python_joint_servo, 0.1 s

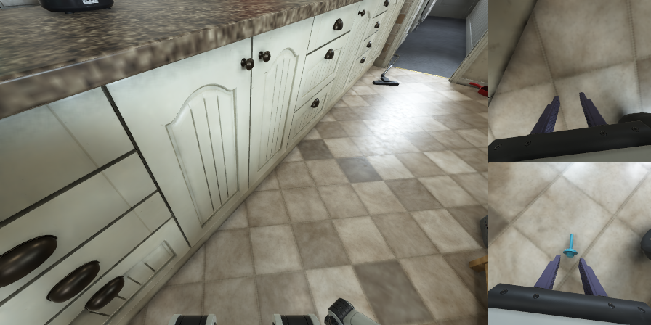R joints 4 23 -56 46 -151 51 -5, 154 -331 50, -25 -19 -95, -61 79 0, 47. L joints -14 36 -57 57 -164 21 48, 57 347 45, 0 0 -100, 0 -100 0, 50. Torso joints 23. Base. Head 0 46. Camera 151 0 993, 70 0 -72, 0 -100 0
right.servo_j([0.078, 0.406, -0.978, 0.798, -2.635, 0.882, -0.093])
right.gripper.move(0.047)
left.servo_j([-0.252, 0.622, -0.994, 1.003, -2.857, 0.358, 0.842])
left.gripper.move(0.050)
torso.move(0.023)
base.move(0.000, 0.000, 0.000)
head.move(-0.001, 0.801)

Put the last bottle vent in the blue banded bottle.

right.servo_j([0.084, 0.395, -0.975, 0.772, -2.630, 0.870, -0.100])
left.servo_j([-0.252, 0.621, -0.994, 1.001, -2.856, 0.357, 0.842])
